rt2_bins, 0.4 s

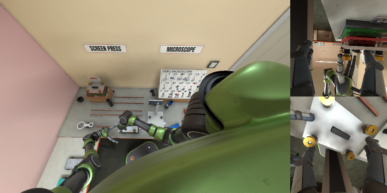R 363 -3 113, 0 -18 -98, 8 -98 18, 126, tips 0 -71 147, 12 74 147, -12 74 146. L 368 99 73, -46 -79 -40, 86 -51 2, 126, tips 0 75 145, 12 -74 147, -12 -74 147. Base. Camera 89 -34 1021, 46 -25 -85, -49 -87 0

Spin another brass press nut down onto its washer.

0 144 122 127 128 128 128 0 128 126 127 128 128 128 128 128 128 128 129 127 128 128 128 1 128 128 128 128 128 128 128 128 128 128 128 128
